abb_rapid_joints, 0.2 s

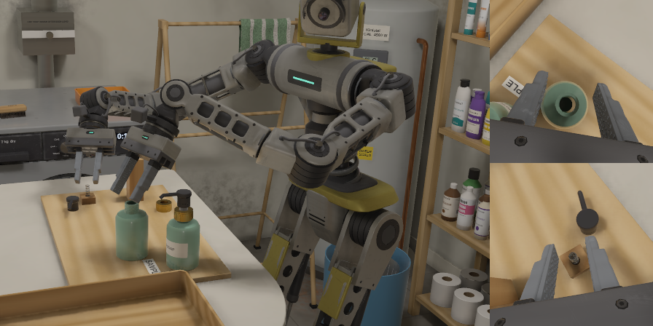R joints 44 45 -34 86 -97 67 -36, 568 -219 72, 41 58 -70, 82 -57 0, 30. L joints 71 14 -58 78 -148 93 57, 626 88 151, 59 10 -80, 17 -99 0, 50. Torso joints 430. Base. Camera 1234 1238 653, -58 -75 -32, -80 60 4
T_ROB_R: MoveAbsJ [43.9,44.8,-34.2,85.6,-97.5,66.7,-36.3], vmax, fine, tool0;
T_ROB_R: g_MoveTo 30.5;
T_ROB_L: MoveAbsJ [71.5,13.9,-58.1,78.5,-147.7,92.7,57.0], vmax, fine, tool0;
T_ROB_L: g_MoveTo 49.8;
Set_torso [429.7];
Set_base [0.0,0.0,0.0];

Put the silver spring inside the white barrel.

T_ROB_R: MoveAbsJ [43.1,44.6,-34.3,85.3,-97.7,65.9,-36.9], vmax, fine, tool0;
T_ROB_L: MoveAbsJ [73.8,14.0,-65.2,77.5,-146.6,92.7,67.0], vmax, fine, tool0;
Set_base [0.0,0.1,0.0];
